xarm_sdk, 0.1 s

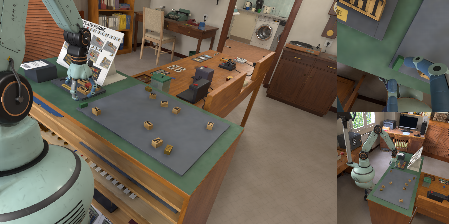R 167 -367 922, 0 0 -100, -100 10 0, 101, tips 0 -111 126, 28 16 146, -28 15 146. Base. Camera -586 164 1412, 43 -74 -51, -81 -57 14
arm.set_servo_cartesian([166.9, -367.2, 921.9, -179.9, 0.0, -95.5])
arm.set_gripper_position(603)
arm.move_thumb(0.0, -111.4, 126.2)
arm.move_index(27.7, 15.7, 146.4)
arm.move_middle(-27.9, 15.4, 146.5)
base.move(0.0, 0.0, 0.0)

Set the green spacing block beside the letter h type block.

arm.set_servo_cartesian([167.0, -366.2, 911.9, -179.9, 0.0, -94.5])
arm.set_gripper_position(601)
arm.move_thumb(0.0, -111.3, 126.2)
arm.move_index(27.8, 15.7, 146.4)
arm.move_middle(-28.6, 15.6, 146.9)
base.move(-0.1, 0.1, 0.0)
